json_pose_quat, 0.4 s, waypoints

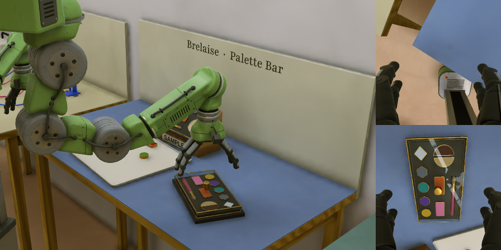R 352 -489 106, 0 0 -100, -53 85 0, 126, tips 19 -83 141, 18 82 142, -18 82 142, -18 -83 142. L 587 243 107, 0 0 -100, 0 -100 0, 126, tips 18 74 147, 18 -74 147, -18 -74 147, -18 74 147. Base. Camera -905 -784 772, 89 25 -38, 27 -96 1
{"right": {"position": [0.352, -0.489, 0.106], "rotation": [0.001, -0.278, 0.961, -0.001], "gripper": 0.126, "thumb": [0.019, -0.083, 0.141], "index": [0.018, 0.082, 0.142], "middle": [-0.018, 0.082, 0.142], "ring": [-0.018, -0.083, 0.142]}, "left": {"position": [0.587, 0.243, 0.107], "rotation": [0.000, -1.000, 0.000, 0.001], "gripper": 0.126, "thumb": [0.018, 0.074, 0.147], "index": [0.018, -0.074, 0.147], "middle": [-0.018, -0.074, 0.147], "ring": [-0.018, 0.074, 0.147]}, "base": [0.000, 0.000, 0.000]}

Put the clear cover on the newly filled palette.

{"done": true}
